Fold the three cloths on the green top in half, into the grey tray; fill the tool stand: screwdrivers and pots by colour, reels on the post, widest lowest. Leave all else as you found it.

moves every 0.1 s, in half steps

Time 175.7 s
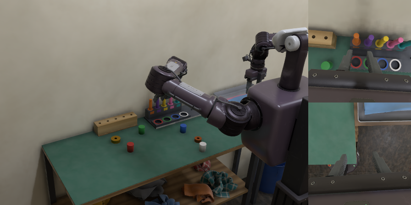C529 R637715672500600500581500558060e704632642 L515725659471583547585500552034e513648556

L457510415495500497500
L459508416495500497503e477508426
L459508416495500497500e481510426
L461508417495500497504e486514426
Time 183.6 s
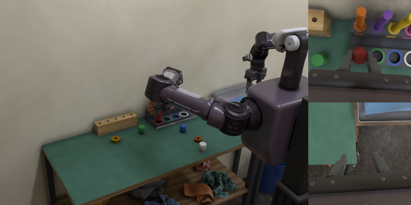C529 R637715672500600500581500558060e704632642 L516745657478590536586500552032e514659562

L499514497
L501506498
hold
hold
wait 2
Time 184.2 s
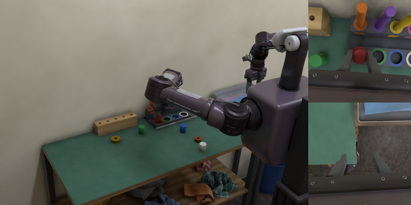C529 R637715672500600500581500558060e704632642 L516746657478590536586500552032e514660563

L497498496
hold
hold
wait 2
L502502496
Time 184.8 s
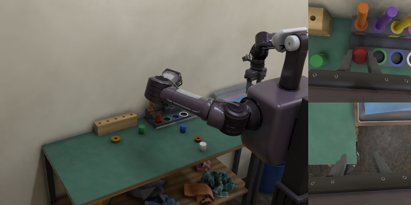C529 R637715672500600500581500558060e704632642 L516746656478590536586500552032e513660562

L504504497
L504506497
L501508498e504502509
L501508498e504502509
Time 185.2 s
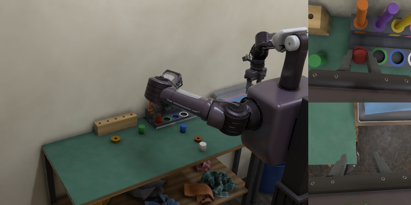C529 R637715672500600500581500558060e704632642 L516748656478591536586500552032e514660563

L501506498e503502506
L501508498
L501508498
L499508497
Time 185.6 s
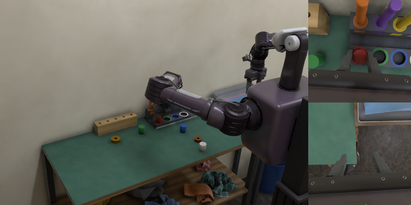C529 R637715672500600500581500558060e704632642 L516750656478590536586500552032e514661563

L499508497
L501508498
L501508498
L501498498
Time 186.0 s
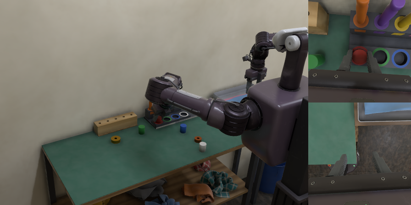C529 R637715672500600500581500558060e704632642 L516751656477590537585500552032e514662564

hold
hold
hold
hold
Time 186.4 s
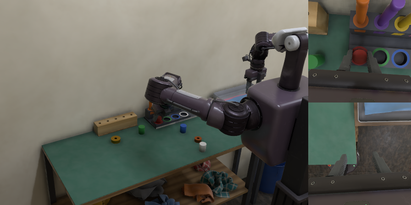C529 R637715672500600500581500558060e704632642 L516751656478590536586500552032e514662563

hold
L499498497500500500510
L499498497500500500508
hold
hold
